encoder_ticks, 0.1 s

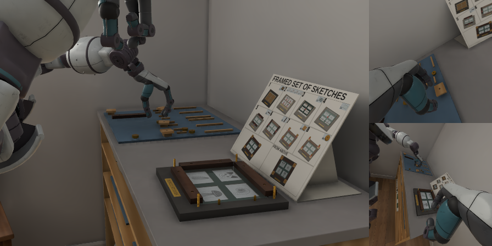R joints 141 97 -44 119 132 -104 -3, 342 -444 384, 0 0 -100, 71 71 0, 16, tips 24 32 133, 26 84 135, 8 55 93. L joints 147 75 -99 130 70 -74 59, 648 305 101, 0 -1 -100, -100 -1 0, 43, tips 21 -26 153, 29 -90 154, 5 -89 154. Torso joints 275. Base. Camera 167 -1109 427, 38 89 -24, 92 -39 0
3653,3154,1549,3404,3552,866,2015,16,24,32,133,26,84,135,8,55,93,3716,2903,917,3526,2840,1211,2720,43,21,-26,153,29,-90,154,5,-89,154,275,0,0,2048

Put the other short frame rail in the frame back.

3653,3153,1550,3404,3551,865,2015,16,24,32,133,26,84,135,9,55,93,3730,2939,906,3516,2799,1127,2818,43,21,-26,153,30,-90,154,5,-89,154,275,0,0,2048
